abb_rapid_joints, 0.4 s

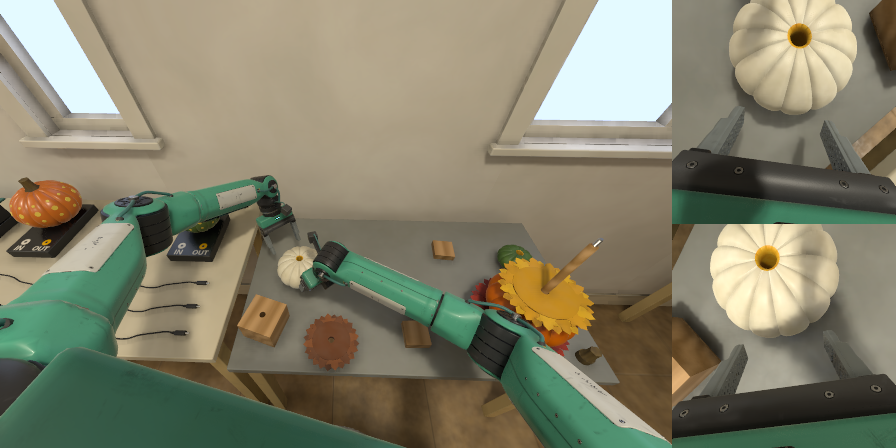R joints 49 -1 -80 74 -141 65 23, 553 191 80, 24 32 -92, 78 -62 -1, 86. L joints 66 35 -90 49 -74 77 -120, 663 333 82, -24 -32 -92, -79 61 0, 86. Torso joints 724. Base. Camera 134 22 796, 67 17 -72, 24 -97 0
T_ROB_R: MoveAbsJ [48.9,-0.9,-80.3,74.2,-141.0,65.1,23.1], vmax, fine, tool0;
T_ROB_R: g_MoveTo 86.0;
T_ROB_L: MoveAbsJ [65.6,35.5,-89.6,49.1,-74.1,76.9,-119.8], vmax, fine, tool0;
T_ROB_L: g_MoveTo 86.1;
Set_torso [723.9];
Set_base [0.0,0.0,0.0];

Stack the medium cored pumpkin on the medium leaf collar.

T_ROB_R: MoveAbsJ [46.9,-4.5,-81.5,64.2,-141.6,58.6,20.1], vmax, fine, tool0;
T_ROB_L: MoveAbsJ [62.6,31.7,-91.8,43.5,-72.3,73.5,-122.8], vmax, fine, tool0;
Set_torso [720.4];
Set_base [-0.2,0.2,0.0];
